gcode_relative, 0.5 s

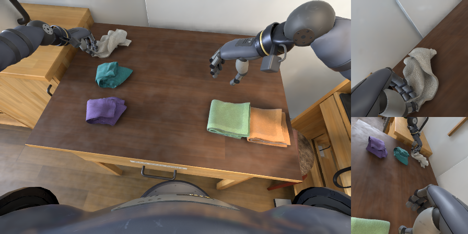R 453 -144 957, 0 0 -100, 57 82 0, 40, tips 15 20 124, 21 74 125, 4 75 125, -12 75 122, -28 77 110. L 725 360 821, 17 -7 -98, -91 36 -19, 8, tips 15 -34 126, 21 -55 126, 4 -57 125, -13 -52 122, -28 -55 110. Base. Head 0 62. Camera 113 0 1347, 47 0 -88, 0 -100 0

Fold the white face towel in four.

T1 G91 G1 X0.0 Y0.0 Z0.0 A0.0 B0.0 C0.0 S40.0
T2 G91 G1 X2.3 Y-0.4 Z0.3 A-0.5 B-1.5 C0.1 S0.0
T2 M100 (thumb) 3.5 -24.7 -11.3
T2 M100 (index) -1.3 14.9 -5.6
T2 M100 (middle) 0.6 5.5 -2.6
T2 M100 (ring) 0.9 0.6 -0.8
T2 M100 (little) -0.1 1.7 0.2
